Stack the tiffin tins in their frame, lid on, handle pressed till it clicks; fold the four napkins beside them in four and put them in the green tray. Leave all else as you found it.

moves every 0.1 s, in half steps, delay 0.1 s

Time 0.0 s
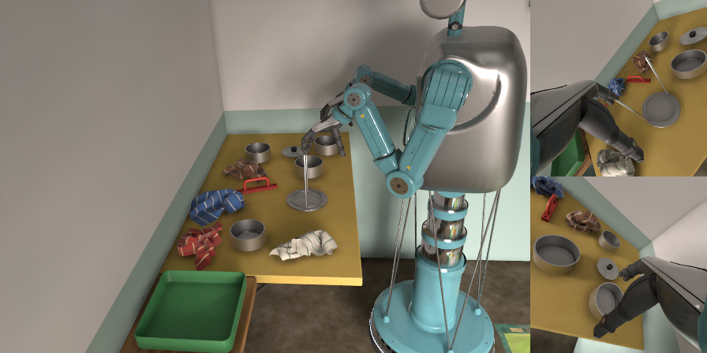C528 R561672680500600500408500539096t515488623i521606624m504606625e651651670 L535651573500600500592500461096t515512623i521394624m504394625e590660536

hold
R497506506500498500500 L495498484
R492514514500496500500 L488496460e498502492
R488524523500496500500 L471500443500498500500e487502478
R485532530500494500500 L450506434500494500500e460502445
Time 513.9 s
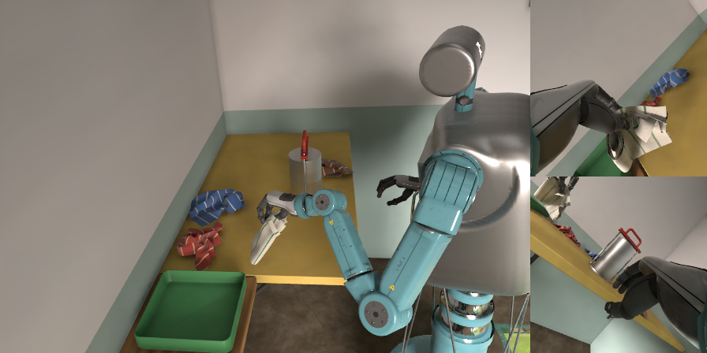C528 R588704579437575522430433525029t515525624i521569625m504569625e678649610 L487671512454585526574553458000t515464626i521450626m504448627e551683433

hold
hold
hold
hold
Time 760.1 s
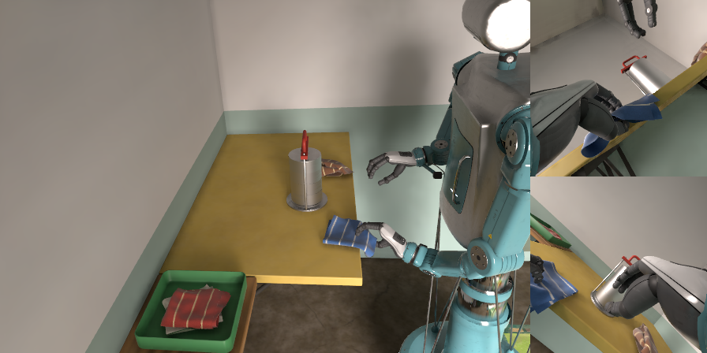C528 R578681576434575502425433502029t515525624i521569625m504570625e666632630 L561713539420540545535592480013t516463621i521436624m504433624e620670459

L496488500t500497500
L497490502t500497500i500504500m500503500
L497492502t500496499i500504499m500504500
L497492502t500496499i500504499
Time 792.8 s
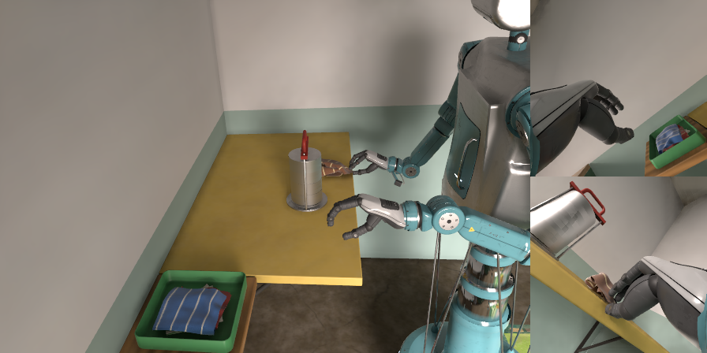C528 R571706642416550524452413513012t512522625i521549625m504549626e654643615 L530643459421561506561579495040t515481624i521426625m504425625e649656441

R491500501t504518497i499495498m500498498
R500498500t503515498i500502500m500501500
R507496500t503509499i501513503m500509501
R509494499t502504500i501518504m500513501e501494506
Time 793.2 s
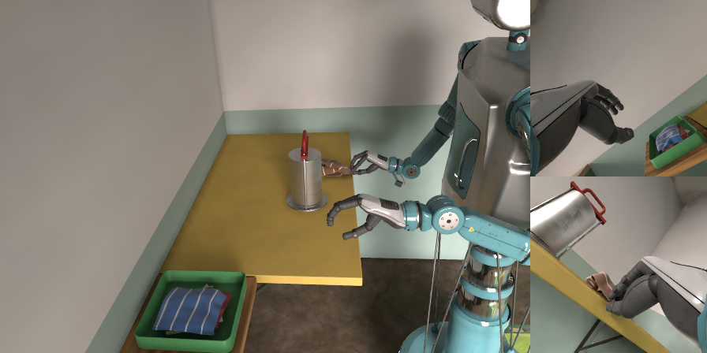C528 R572706642416550523452413513001t513528624i520542622m504547624e655643615 L530643459421562506561579495040t515481624i521426625m504425625e649656441

R507492500i501520502m500513501
R503492501i500514501
R500492500i500510500
R496494500i500503499
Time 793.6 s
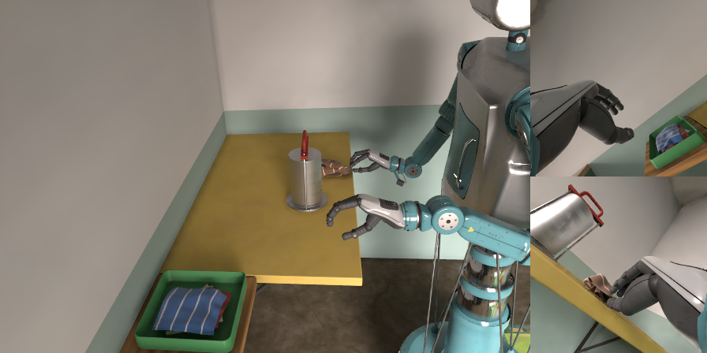C528 R573705642416548523453413513013t515532624i521559626m504561625e655642616 L529643459421562506561579495040t515481624i521426625m504425625e649656441

R494496501
hold
hold
hold
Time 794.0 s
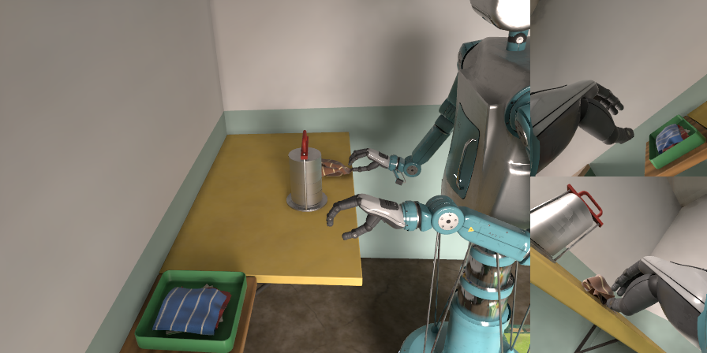C528 R572704643416548524454412513015t515532624i521562625m504562625e656641617 L529643459421562506561579495040t515481624i521426625m504425625e649656441

R496500500
R490500499
R487502501
R487502501
R487500501
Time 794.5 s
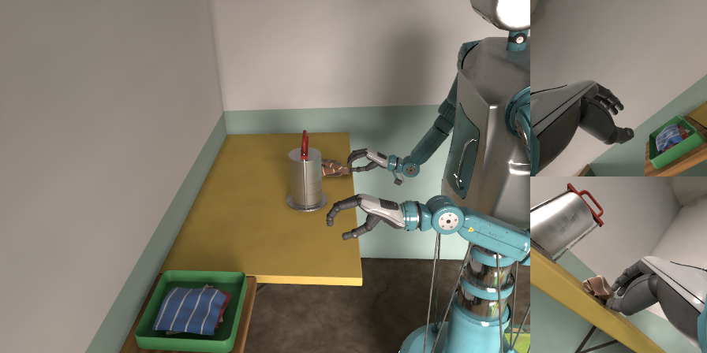C528 R570704643416548524454412513015t515532624i521562625m504562625e654642616 L529643459421562506561579495040t515481624i521426625m504425625e649656441

R488500500t500503500i500498500m500497500
R493502500i500499500m500499500
R499504498t500507498i500496499m500498499
R503506498t500504500i500496500m500496500
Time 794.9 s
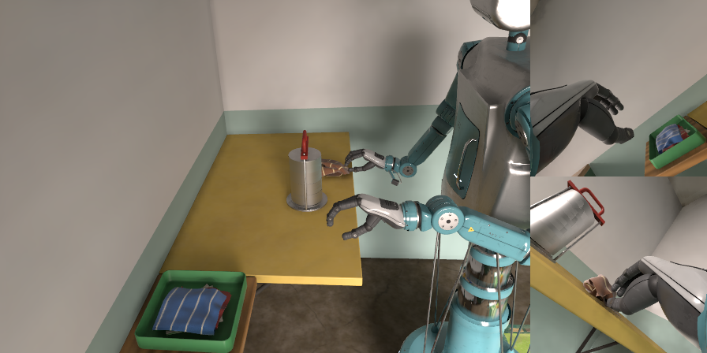C528 R568704643416548523453412513012t515533624i521561625m504561625e653642616 L529643459421562506561579495040t515481624i521426625m504425625e649656441

R504506500t500504500m500495500
Ri500497501
Rt500503500i500496500m500495500
Rt500504500i500495500m500495500
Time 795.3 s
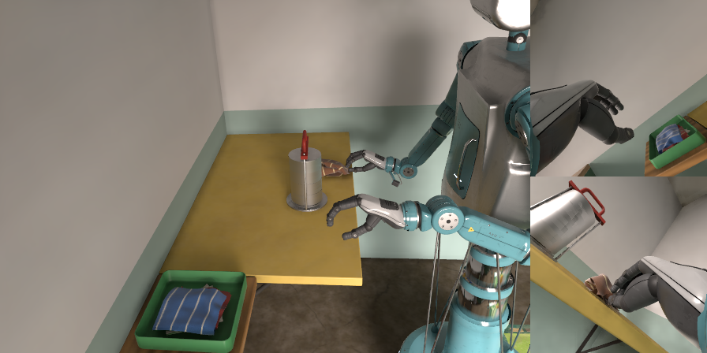C528 R569705642416548524454412513004t515538624i521557625m504556625e652643615 L529643459421562506561579495040t515481624i521426625m504425625e649656441

Ri500494500m500495500
Rt500504500i500495500m500495500
Rt500504500i500494499m500495500
Rt500505500i500494498m500496500
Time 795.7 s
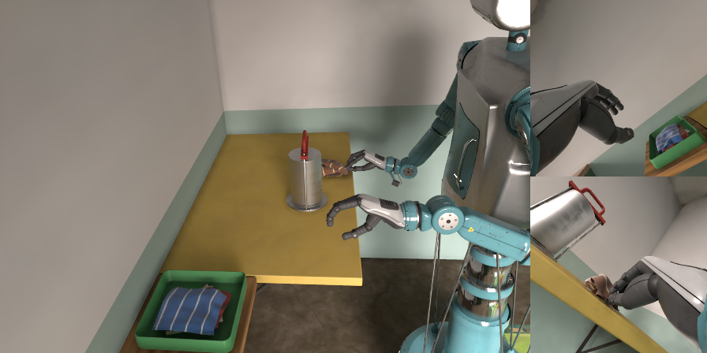C528 R569705642416548524454412513000t515541624i521553626m504551625e652643615 L529643459421562506561579495040t515481624i521426625m504425625e649656441

hold
hold
Rt501510496i499492497m500496498
Rt502515494i498488496m501494497
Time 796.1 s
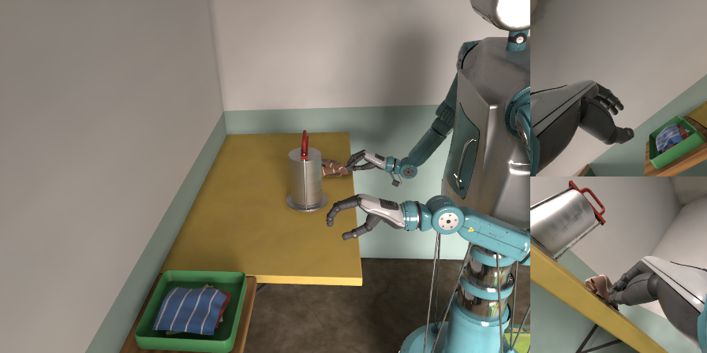C528 R569705643416548524453412513000t515542626i522551626m504548626e652643615 L529643459421562506561579495040t515481624i521426625m504425625e649656441

Rt502518492i498487494m501494496
R502494499499500498500t502517493i498487495
R502486499500500496500
R503478501500500496500
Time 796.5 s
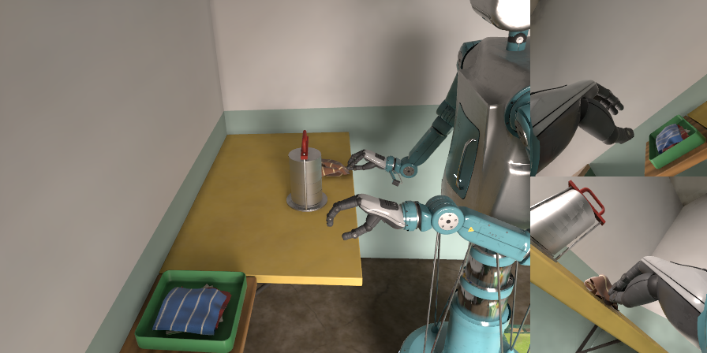C528 R569704642416549523453413513000t515543624i522550625m504547625e653643616 L529643459421562506561579495040t515481624i521426625m504425625e649656441

R503476501500500496500
R503474501497500495500
R502472499497500495500
R502472499500500496500
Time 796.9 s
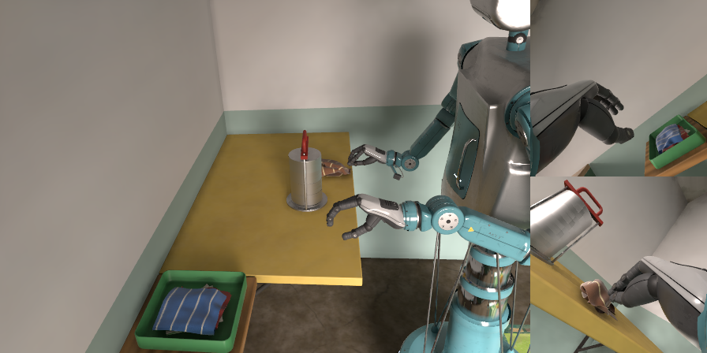C528 R569699643418553523449415515000t514543624i522549625m504547625e659637620 L529643459421562506561579495040t515481624i521426625m504425625e649656441

R502474499500500496500
R502478499500500496500t501500500i499501500m500503500
R502484499
R500490500499500498500
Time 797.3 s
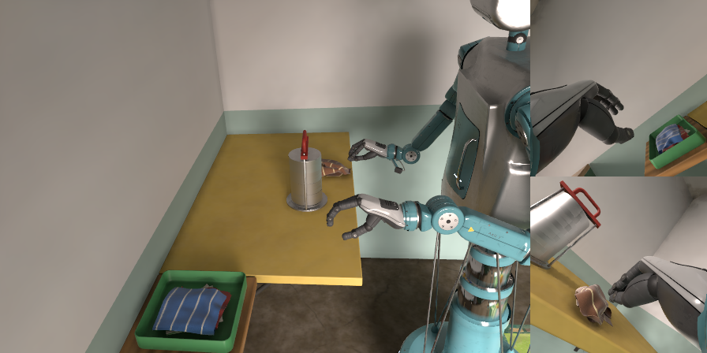C528 R570694642420556523446417515000t515543625i522551626m504549625e663631625 L529643459421562506561579495040t515481624i521426625m504425625e649656441

Rt501511496i498492497m500497499
Rt502514495i498490496m500496498
hold
Rt502511497i499492497
hold
Rt502510497m500498499
Rt502506498i500494498m500499500
